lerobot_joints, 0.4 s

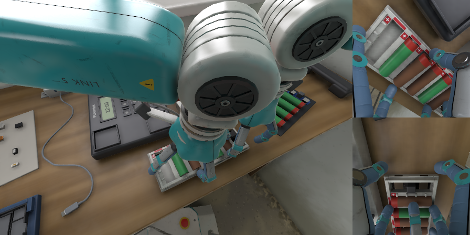R joints 50 43 -81 117 55 -79 -68, 307 -155 25, -1 2 -100, -89 45 2, 86, tips 0 -50 123, 49 0 123, 0 50 123, -50 0 123. L joints 59 3 -86 94 -129 89 122, 270 -52 25, 9 3 -100, 94 31 10, 69, tips 0 41 123, 80 0 120, 0 -41 123, -85 0 116. Torso joints 507. Base. Head -7 53. Camera 149 -9 311, 59 -7 -80, -12 -99 0
{"right_j1.pos": 50.1, "right_j2.pos": 42.5, "right_j3.pos": -80.5, "right_j4.pos": 116.6, "right_j5.pos": 55.4, "right_j6.pos": -79.2, "right_j7.pos": -67.8, "right_grip.pos": 68, "right_thumb_x.pos": 0.0, "right_thumb_y.pos": -49.7, "right_thumb_z.pos": 123.2, "right_index_x.pos": 49.5, "right_index_y.pos": 0.0, "right_index_z.pos": 122.7, "right_middle_x.pos": 0.0, "right_middle_y.pos": 49.8, "right_middle_z.pos": 122.9, "right_ring_x.pos": -49.8, "right_ring_y.pos": 0.0, "right_ring_z.pos": 122.7, "left_j1.pos": 58.7, "left_j2.pos": 3.2, "left_j3.pos": -86.1, "left_j4.pos": 93.7, "left_j5.pos": -129.4, "left_j6.pos": 88.7, "left_j7.pos": 121.7, "left_grip.pos": 55, "left_thumb_x.pos": 0.0, "left_thumb_y.pos": 41.4, "left_thumb_z.pos": 122.8, "left_index_x.pos": 80.3, "left_index_y.pos": 0.0, "left_index_z.pos": 120.0, "left_middle_x.pos": 0.0, "left_middle_y.pos": -41.0, "left_middle_z.pos": 123.1, "left_ring_x.pos": -84.8, "left_ring_y.pos": 0.0, "left_ring_z.pos": 116.4, "t1.pos": 506.7, "forward.pos": 0.0, "left.pos": 0.0, "turn_left.pos": 0.0, "pan.pos": -6.8, "tilt.pos": 53.3}

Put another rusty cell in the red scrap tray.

{"right_j1.pos": 50.1, "right_j2.pos": 42.5, "right_j3.pos": -80.6, "right_j4.pos": 116.6, "right_j5.pos": 55.3, "right_j6.pos": -79.2, "right_j7.pos": -67.8, "right_grip.pos": 66, "right_thumb_x.pos": 0.0, "right_thumb_y.pos": -49.8, "right_thumb_z.pos": 123.2, "right_index_x.pos": 49.8, "right_index_y.pos": 0.0, "right_index_z.pos": 122.7, "right_middle_x.pos": 0.0, "right_middle_y.pos": 47.0, "right_middle_z.pos": 123.0, "right_ring_x.pos": -48.3, "right_ring_y.pos": 0.0, "right_ring_z.pos": 122.8, "left_j1.pos": 58.3, "left_j2.pos": 4.2, "left_j3.pos": -84.9, "left_j4.pos": 93.3, "left_j5.pos": -127.3, "left_j6.pos": 87.4, "left_j7.pos": 119.6, "left_grip.pos": 51, "left_thumb_x.pos": 0.0, "left_thumb_y.pos": 36.2, "left_thumb_z.pos": 122.8, "left_index_x.pos": 96.2, "left_index_y.pos": 0.0, "left_index_z.pos": 108.3, "left_middle_x.pos": 0.0, "left_middle_y.pos": -41.0, "left_middle_z.pos": 124.1, "left_ring_x.pos": -96.7, "left_ring_y.pos": 0.0, "left_ring_z.pos": 108.5, "t1.pos": 506.7, "forward.pos": 0.1, "left.pos": 0.0, "turn_left.pos": 0.0, "pan.pos": -6.8, "tilt.pos": 53.3}
